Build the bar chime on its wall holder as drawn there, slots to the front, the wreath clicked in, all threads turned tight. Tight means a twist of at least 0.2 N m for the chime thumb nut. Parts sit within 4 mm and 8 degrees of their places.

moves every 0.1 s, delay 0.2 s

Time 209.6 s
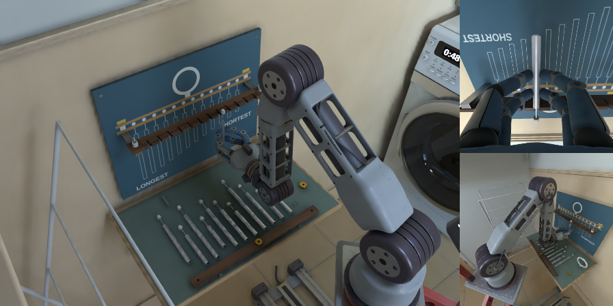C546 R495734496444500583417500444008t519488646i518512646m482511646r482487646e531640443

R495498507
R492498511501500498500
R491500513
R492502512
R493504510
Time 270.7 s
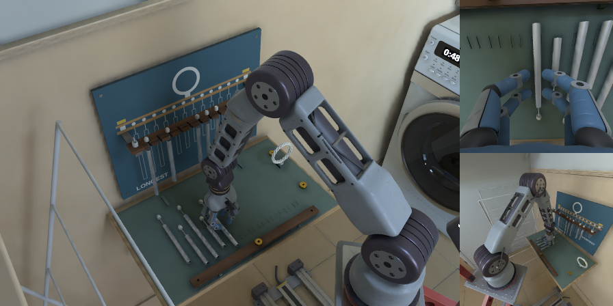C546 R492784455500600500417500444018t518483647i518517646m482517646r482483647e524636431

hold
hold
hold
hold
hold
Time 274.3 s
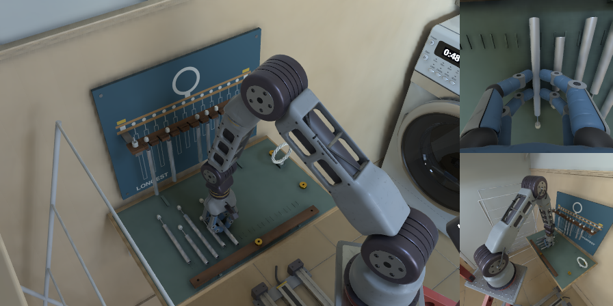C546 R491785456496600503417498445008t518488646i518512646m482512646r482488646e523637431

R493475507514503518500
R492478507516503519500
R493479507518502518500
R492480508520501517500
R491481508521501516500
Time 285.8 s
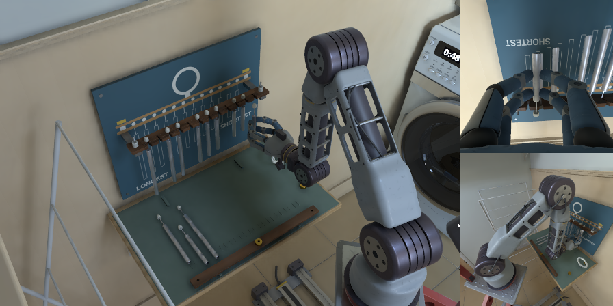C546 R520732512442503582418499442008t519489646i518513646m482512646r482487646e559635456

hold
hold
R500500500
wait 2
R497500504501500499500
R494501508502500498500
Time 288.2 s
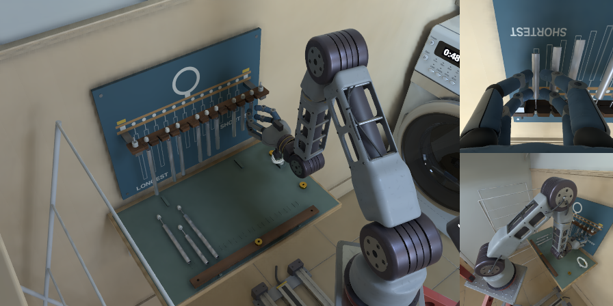C546 R519733517443502582418503443011t519487646i518514646m482513646r482486646e557637458

R479521467480496491500m500504500
R474522466477495490500
R474523466476495489500t500499500
R474524465475496487500r500499500
R473524464475497486500
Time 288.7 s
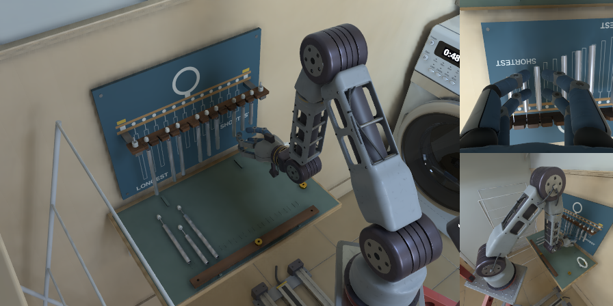C546 R509745499441537571422494438017t519483646i518516646m482517646r482484646e552627444

R473524463476498486500
R472524462477498485500
R472525462477498484500
R473526462477499483500
R474527462478500482500
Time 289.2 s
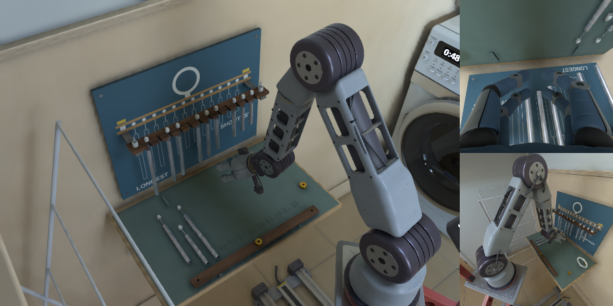C546 R494759478454577544422488439018t519483646i518516646m482517646r482483646e543621429

R473527462479501482500
R473527463480502481500
R474527463482502480500
R476528464485500482500
R480527469488500485500
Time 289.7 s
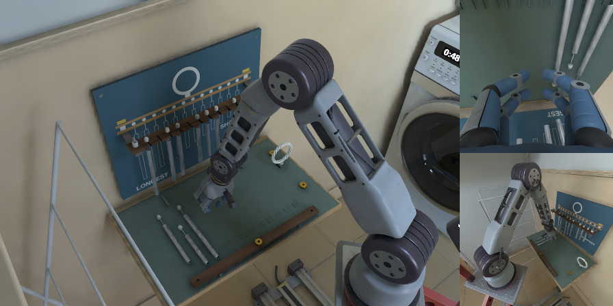C546 R481774458484598512417494445018t519483646i518516646m482517646r482483646e527628424

R486523479492499490500
R492517488496499495500
R497509496
R499503499
hold
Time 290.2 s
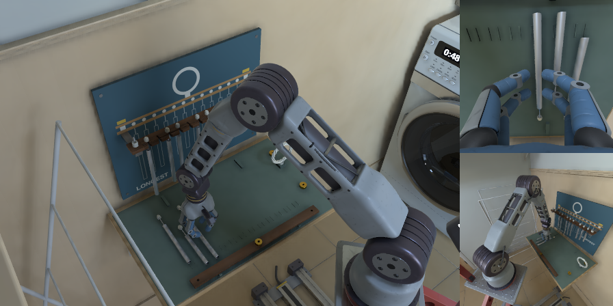C546 R475784448500600500417500444018t519483646i518517646m482517646r482483646e516639424

hold
hold
R500504500
R500508500
R500511500
R500512500
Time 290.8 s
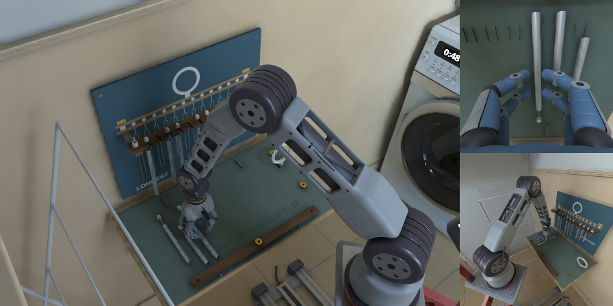C546 R475786448500600500417500444018t519483646i518517646m482517646r482483646e515640424

R500511500
R500508500
R500504500
Rm500499500
Rt500503499i500495498m500494498r500506498
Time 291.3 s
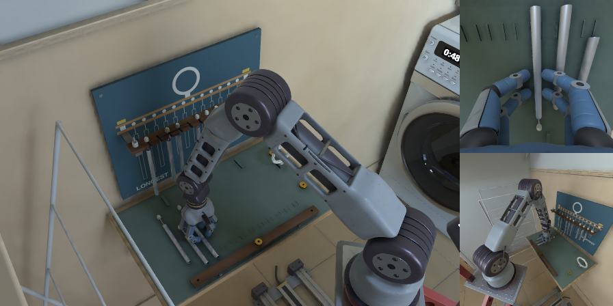C546 R475790448500600500417500444018t519483646i518516646m482517646r482483646e513643425

Rt500506498i500492497m500491497r500509497
hold
Rt500497502i500504502m500505502r500496502
R500502500t500497501i500502501m500501501r500499501
Rt500501500i500496499m500496499r500504499
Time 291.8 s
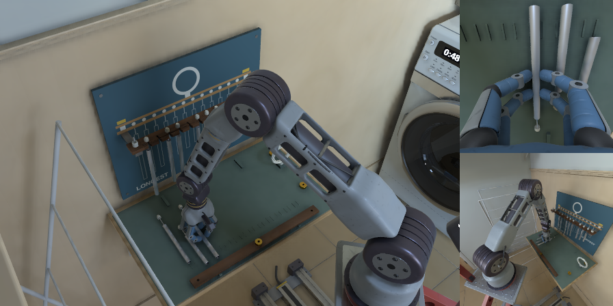C546 R475790448500600500417500444010t519487645i518513645m482513645r482487645e513643425

R500503500t500503499i500494498m500493498r500507498
Ri500494498
R500503500
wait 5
R500499500
R500493500
R500483500501500503500
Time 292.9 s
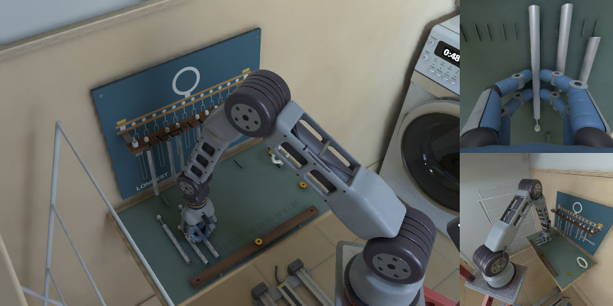C546 R475790448500600500417500444009t519487645i518512645m482512645r482487645e513643425

R500472500504501509500m500494498
R499469500507501515500
R497473500511502519500
R496477501514502521500
R495478502516502521500
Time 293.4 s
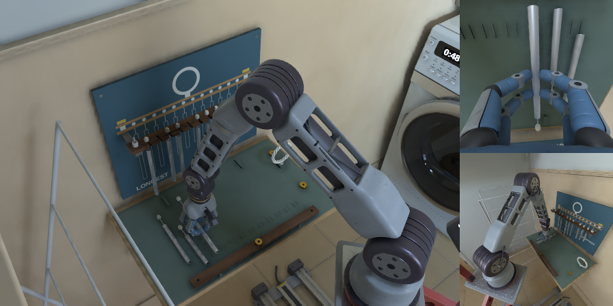C546 R474779448485599508417492445009t519487645i518512645m482512645r482487645e522631420

R494479505518502519500
R493480506520501517500i500496499
R492481507522501515500
R491482508523501514500
R490483508524501512500
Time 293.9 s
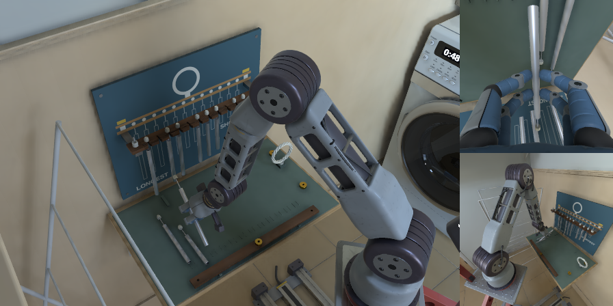C546 R470767451454580538421481442009t519487645i518512645m482512645r482487645e524626414

R490484508524501511500
R490485509525501510500
R490485510525502509500
R488485511525503509500
R487483512525504510500
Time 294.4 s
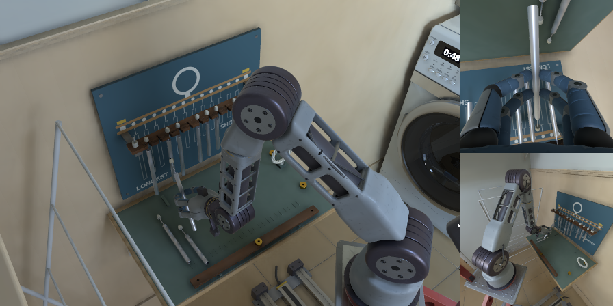C546 R465757457441546566423492437009t519487645i518512645m482512645r482487645e512636410

R484480515523504510500
R481475520519505511500
R481475520513504511500
R486482514507503508500
R493489508
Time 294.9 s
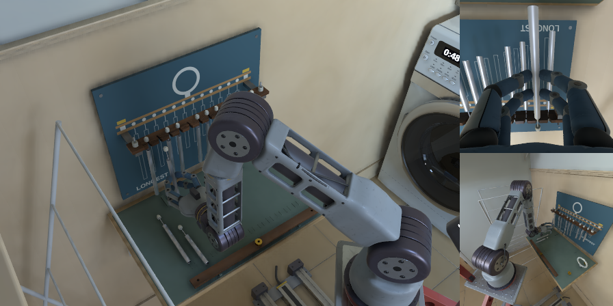C546 R457745465443507582418502442009t519487645i518512645m482512645r482487645e504647411

R497496503
R499499501500500501500
hold
hold
hold
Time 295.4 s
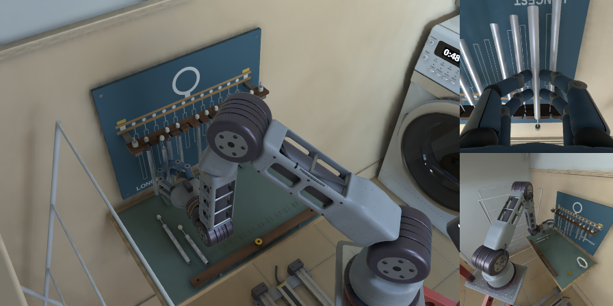C546 R454741468444500583417500444009t519487645i518512645m482512645r482487645e504647411

R497500504
R494501508501500500500
R492502511
R491502512
R492503512
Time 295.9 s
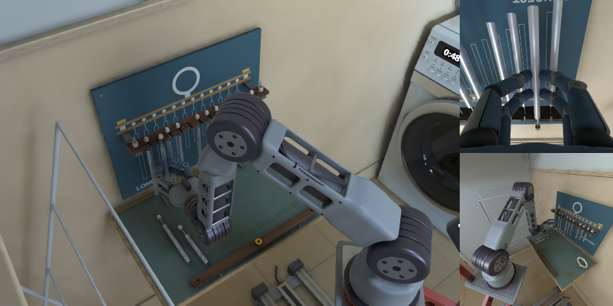C546 R452742471444499583417500444009t519487645i518512645m482512645r482487645e503649413

R494504510
R496505505
R499506501
hold
R500501500
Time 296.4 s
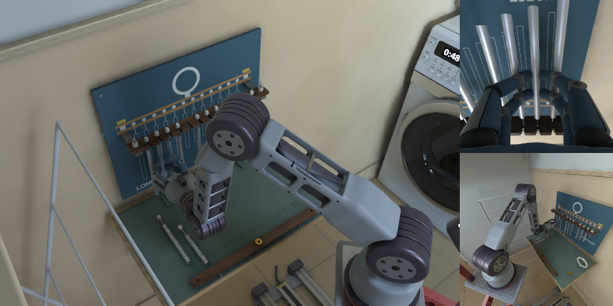C546 R449744475444499583417500444009t519487645i518512645m482512645r482487645e503652416

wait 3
R500501500t500501500i500498499m500497499r500503499
R500502499t500499500i500499500m500499500r500501500
R504502495i500501500m500501500r500499500
R508502489499500500500
R513503481495498498500
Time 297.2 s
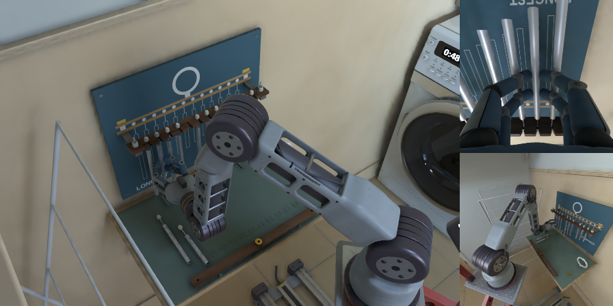C546 R450745474444500583417500444011t519486645i518512645m482512646r482486646e502652415

R515506476489496495500t500499500i500502500m500502500r500498500
R515508477483495493500t500499501i500503501m500503501r500497501
R512511480479494492500t500498501i500503501m500503501
R511513483476494492500t500498501i500503501m500503501r500498501
R510514483475495491500i500502501
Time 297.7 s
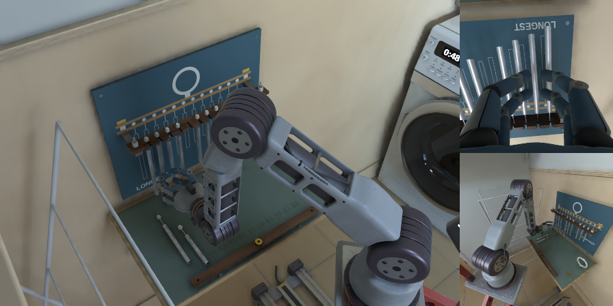C546 R457749463439523576421494439015t519484646i518515646m482515646r482484646e508641411

R510515483475496491500
R510515483476497490500
R511517483476497489500
R510517483477497488500
R510519483477498486500
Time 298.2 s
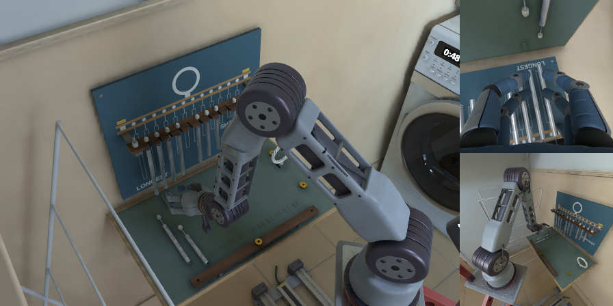C546 R462758453442562553423479440018t519483646i518517647m482517646r482483646e521628410

R509520482478498484500
R508521483479498483500
R507522482481497482500
R508522483483497480500
R508522484485498478500
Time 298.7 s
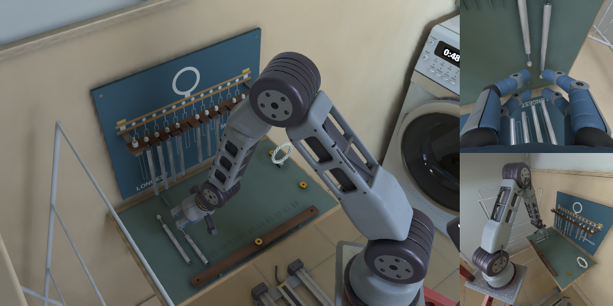C546 R467770443463590521419479445018t519483646i518517647m482517646r482483647e524626413

R507523485488498478500
R507524486491497480500
R506521490494497485500
R503516494496499491500
R501509497498500496500
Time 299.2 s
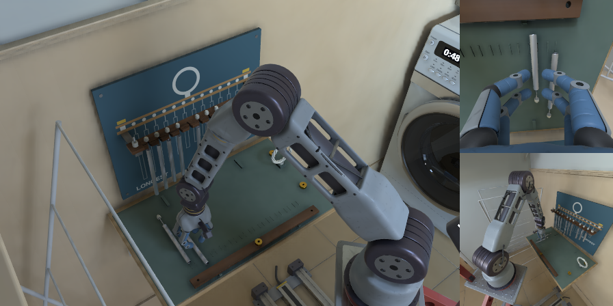C546 R472782435496600502417498444018t519483646i518517647m482517646r482483647e515635415

hold
hold
hold
hold
hold
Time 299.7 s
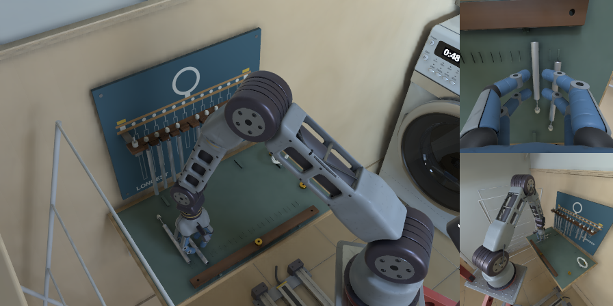C546 R472784434500600500417500444018t519483646i518517647m482517646r482483647e513638416

R500504501
R500509501
R500512501
R500512500
R500511500
R500508500
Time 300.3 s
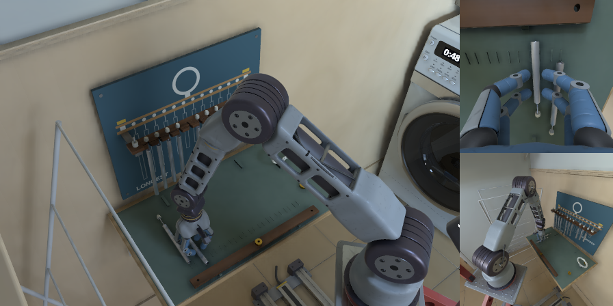C546 R472788435500600500417500444018t519483646i518517647m482517646r482483647e511641417

R500504500
Rr500499500
Rt500499501i500501501
hold
Rt500500501i500500501m500499501r500500501
R500504500t500504500i500496500m500496500r500504500
R500505500m500495500
Rt500505500i500495500m500495500r500505500
Rt500504500i500496500m500495500r500504500
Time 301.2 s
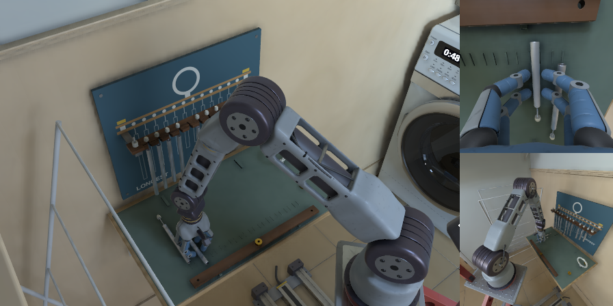C546 R472790435500600500417500444015t519485646i518515646m482515647r482485646e510642417

Rt500502500i500496500m500501500r500499500
Rt500502499i500497499m500496499r500503499
Rt500505498i500492497m500491497r500509497
Rt500506497i500492496m500490496r500510496
Rt500506498i500492497
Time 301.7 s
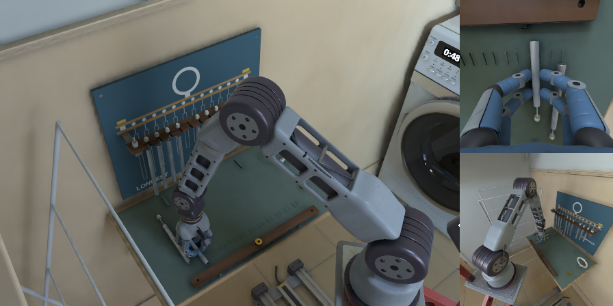C546 R472790435500600500417500444009t519487646i518512646m482512646r482487646e510642417

R500504500m500492497
R500497500
R501488501500500501500
R504475510503500506500
R507468520506501511500
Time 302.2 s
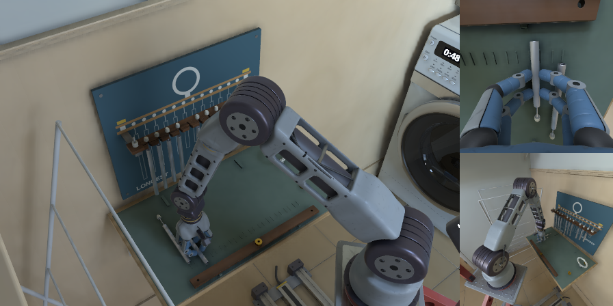C546 R472788435500600500417500444008t519487646i518512646m482512646r482488646e511640417

R510469527510501517500
R510474529513499521500
R511476530516498523500
R512478531518499522500
R513478534520499520500
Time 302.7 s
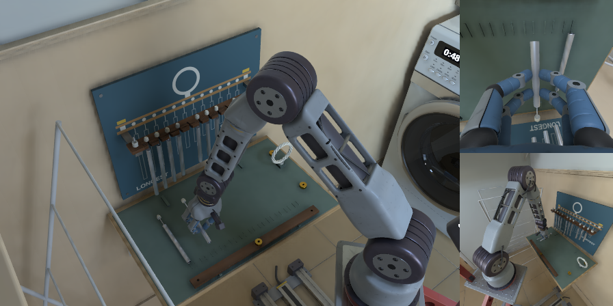C546 R476773449469593519420485442008t519487646i518512646m482512646r482488646e526627419

R512479533522499519500
R512479533523500518500
R513479532524501517500
R513479531525501516500
R514479531525502514500
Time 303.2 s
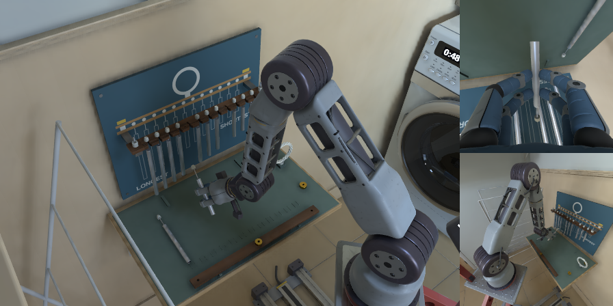C546 R482760467441564550427483434008t519487646i518512646m482512646r482488646e531627426

R516479531525503513500
R518477532526505512500
R522474533524506511500
R525470535521508510500
R524469537516508509500
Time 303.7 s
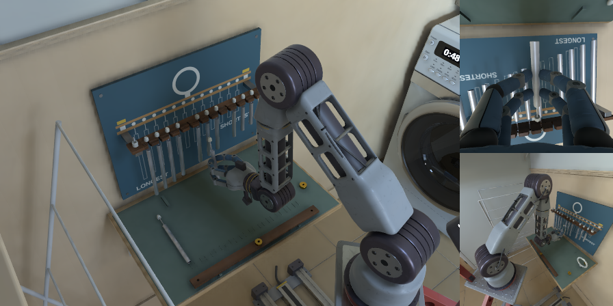C546 R491747484435522573425497434008t519487646i518512646m482512646r482488646e530638441

R519472536511508507500
R514478528507506505500
R508486518504504503500
R504493509
R501498503
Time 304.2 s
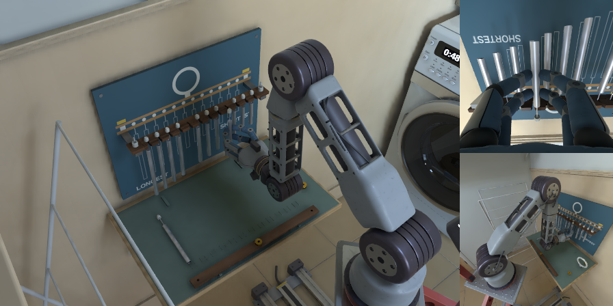C546 R501733500443501582418500443008t519487646i518512646m482512646r482488646e538638447

hold
hold
R497500503
R494500507
R492500511
R491501512
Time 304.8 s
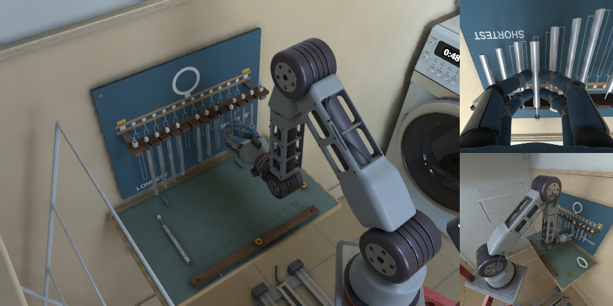C546 R500733502444500583417500444008t519487646i518512646m482512646r482488646e538638447

R492503512
R494505509
R497505505
R498505501
R499504500
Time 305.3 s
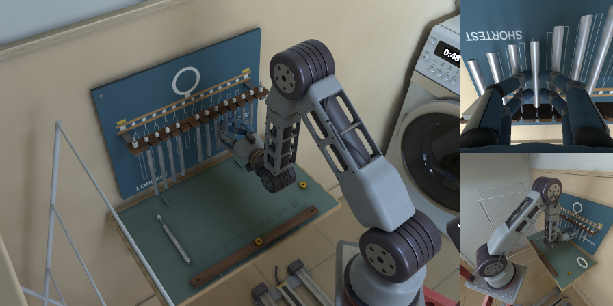C546 R497734507444500583417500444008t519487646i518512646m482512646r482488646e537640449

hold
hold
Rt500504498i500494498m500494498r500506498
R501501499t500501499i500498499m500498499r500502499
R504501494t500499500i500501500m500501500r500499500
R507502488499500500500
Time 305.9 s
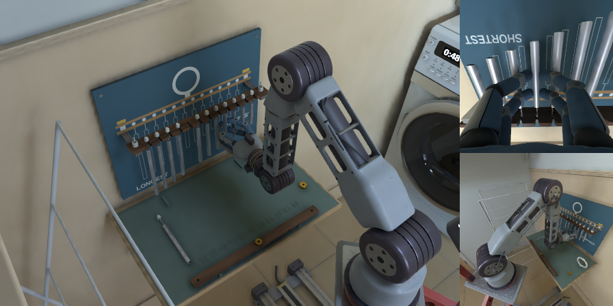C546 R496735507444500583417500444009t519487646i518512646m482512646r482487646e537641449

R505505478496499498500t500499500i500501500m500501500r500499500
R500510470492497496500t500498500i500503500m500504500r500497500
R492514467485495494500t500497500i500504500m500504500r500497500
R484517468479494493500m500504500
R479518468476494491500r500498500
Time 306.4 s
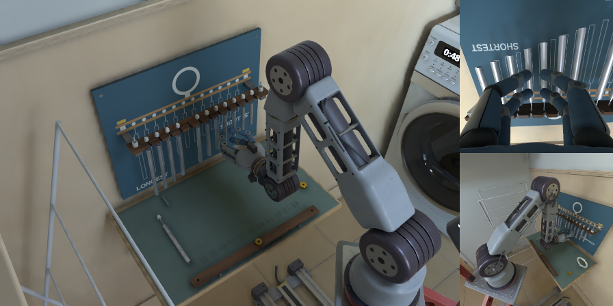C546 R497740495441513579420497441014t519484646i518515646m482515646r482485646e535637444

R477520469475495490500i500502500
R477520469475495489500
R476521468475496489500
R475522467475497487500
R474523467476497485500
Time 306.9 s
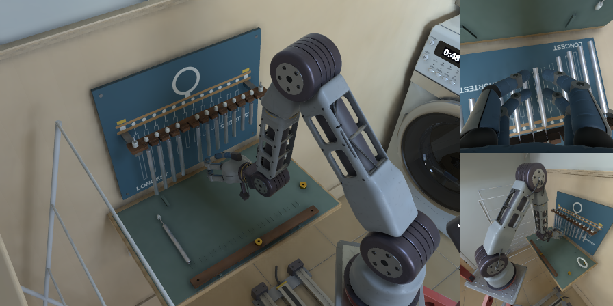C546 R484753476442559556423482439018t519483646i518517646m482517646r482483646e536624428

R473523468477497484500
R473524468478498483500
R473525469479499482500
R473526468480500480500
R473526469482500479500
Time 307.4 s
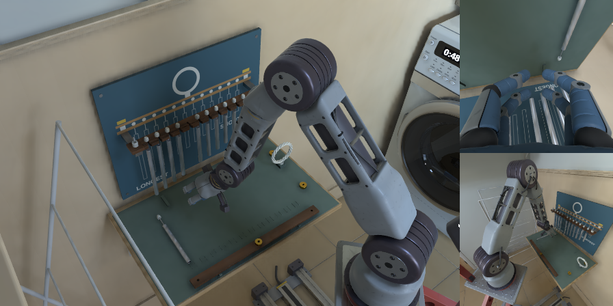C546 R471765460460587528420481443018t519483646i518518646m482517646r482483646e530625420

R473526469484500478500
R474527469487500479500
R477528472490500482500
R485523480494499489500
R492517490497499495500
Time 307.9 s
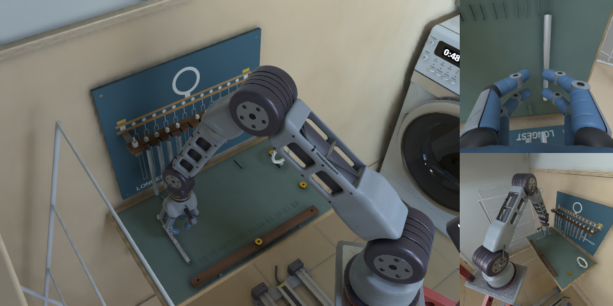C546 R457781442497600502416499446018t519483646i518518646m482517646r482483646e512640418

R497509496
hold
R500500500499500500500
hold
hold
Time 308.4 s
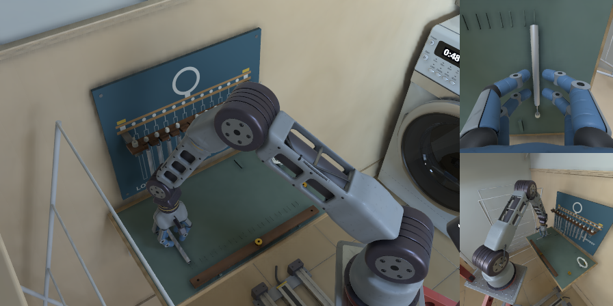C546 R456784441500600500416500446018t519483646i518518646m482517646r482483646e508645417

hold
R501504500
R501508500
R500512500
R499512500
R500510500
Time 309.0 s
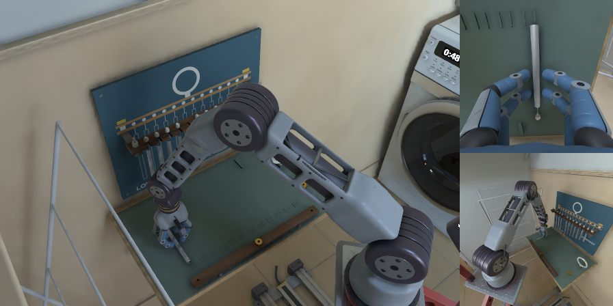C546 R456787441500600500416500446018t519483646i518518646m482517646r482483646e506647418

R500507500
R500504500
Ri500500501r500500501
Rt500502499i500497499m500497499r500503499
Rt500505499i500492498m500492498r500508498
Rt500505498i500492497m500491497r500508497
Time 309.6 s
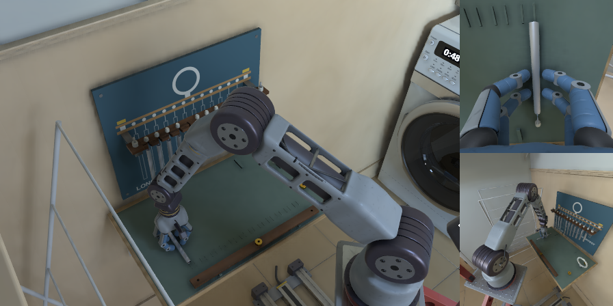C546 R456790441500600500416500446018t519483646i518517646m482517646r482483646e505649418

R500503500t500504499i500494498r500506498
R500503500t500504499m500495498r500506498
R500503500i500496499
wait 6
R499502499
R499496499
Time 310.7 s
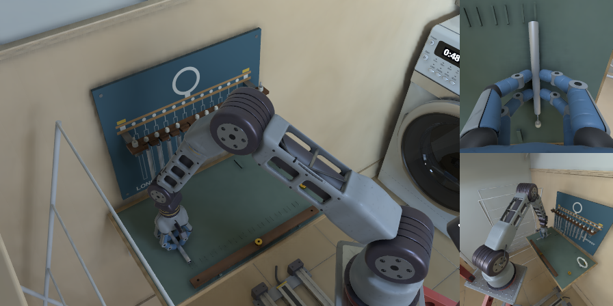C546 R457790441500600500416500446009t519487645i518512645m482512645r482488645e505650419

R501487500501500501500
R506474502503500507500
R511466504505501513500
R514467507508501519500
R514473508511500522500
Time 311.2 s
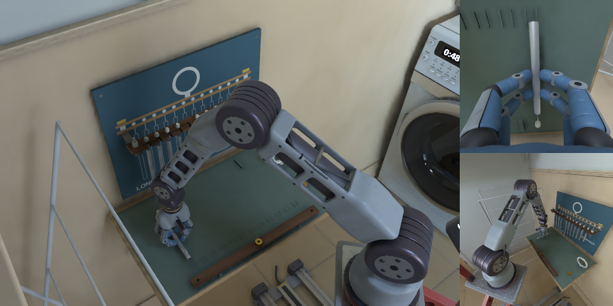C546 R458781441491599504416494446009t519487645i518512645m482512645r482488645e512640417

R515476510514500523500
R513477513517501522500
R512478516519501520500
R511479518521501518500
R509480518523501516500
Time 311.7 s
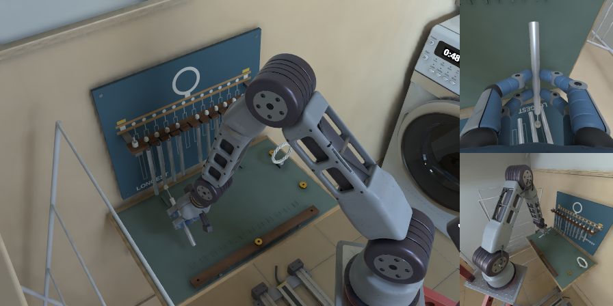C546 R465767448454584529421477443009t519487645i518512645m482512645r482488645e524626414

R508481518524501514500
R507482518525501513500
R506483519525502512500
R506484519526503511500
R506483521526503510500
